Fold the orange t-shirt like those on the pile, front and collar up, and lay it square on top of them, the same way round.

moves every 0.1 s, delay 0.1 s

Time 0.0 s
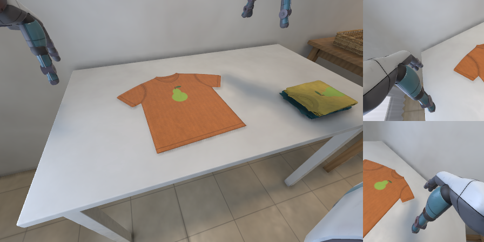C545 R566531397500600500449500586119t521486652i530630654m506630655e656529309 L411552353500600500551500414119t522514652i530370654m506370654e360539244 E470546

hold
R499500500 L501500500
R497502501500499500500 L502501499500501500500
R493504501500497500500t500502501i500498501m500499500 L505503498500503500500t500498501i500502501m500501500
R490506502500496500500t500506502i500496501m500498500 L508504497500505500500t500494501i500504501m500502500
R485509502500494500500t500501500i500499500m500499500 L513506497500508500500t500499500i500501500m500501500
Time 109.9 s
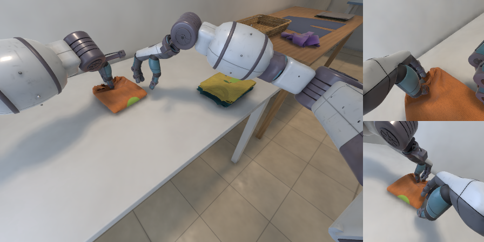C545 R465586390476597494417483553042t521527653i530589655m506590655e605567347 L420596404497598521548520415029t521467653i530417654m506417654e378545268 E470546

L492500508
L492500508e502497502
L492501508
L492500507
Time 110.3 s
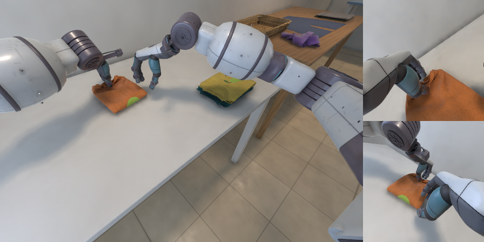C545 R465586390476597494417483553042t521527653i530589655m506590655e605567347 L417596407498598522548520415029t521467653i530417654m506417654e379545269 E470546

L493501507
L493501507
L493501507
L493501507
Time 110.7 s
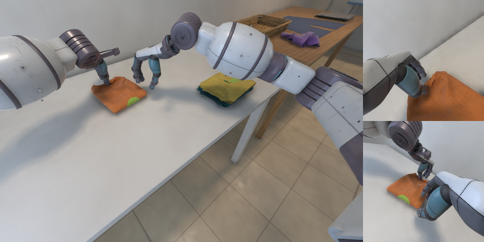C545 R465586390476597494417483553042t521527653i530589655m506590655e605568347 L413596411497598522548520415029t521467653i530417654m506417654e380545270 E470546

L493500507
L494501507
L493501507
L493501507
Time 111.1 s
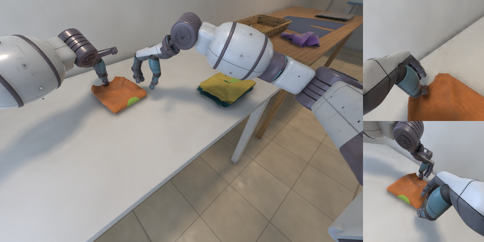C545 R465586390476597494417483553042t521527653i530589655m506590655e605568347 L410597413498598522548520415029t521467653i530417654m506417654e381545271 E470546

L493500507
L494499506e503496504
L493498506
L493497506
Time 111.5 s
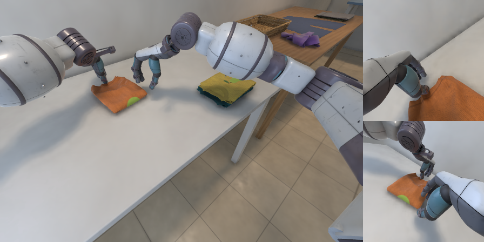C545 R465586390476597494417483553042t521527653i530589655m506590655e605567347 L408597416498598522548520415029t521467653i530417654m506417654e382545272 E470546

L494497506
L495496506
L497495504
L498493501
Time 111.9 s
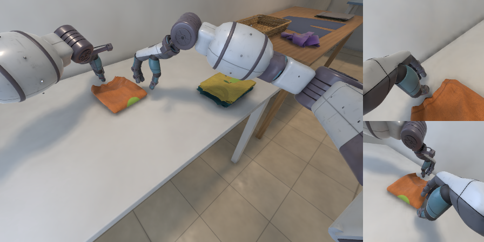C545 R465586390476597494417483553042t521527653i530589655m506590655e605568347 L405596419498598522548520415029t521467653i530417654m506417654e383544274 E470546

L499491499
L499489499
L499487498
L499485498
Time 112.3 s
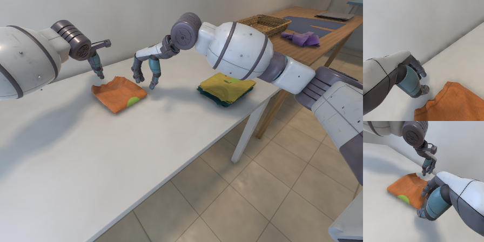C545 R465586390476597494417483553042t521527653i530589655m506590655e605568347 L404592419497598522548520415029t521467653i530417654m506417654e383543274 E470546

L498485498e498489499
L499487498
L499489498
L500494498
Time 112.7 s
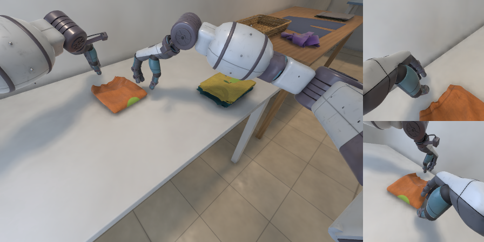C545 R465586390476597494417483553042t521527653i530589655m506590655e605568347 L403587418497598522548520415029t521467653i530417654m506417654e382539273 E470546

L500495499
hold
hold
hold
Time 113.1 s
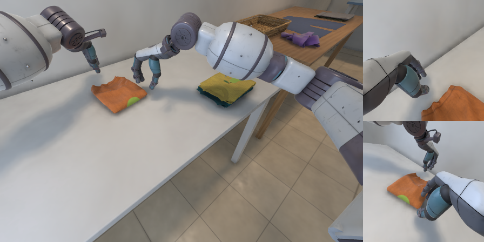C545 R465586390476597494417483553042t521527653i530589655m506590655e605568347 L403584417497598522548520415029t521467653i530417654m506417654e382538272 E470546

L500500498
L501499495t501501500i500499500m500499500
L503499490500499499500
L505498485t500502500i500499500m500499500
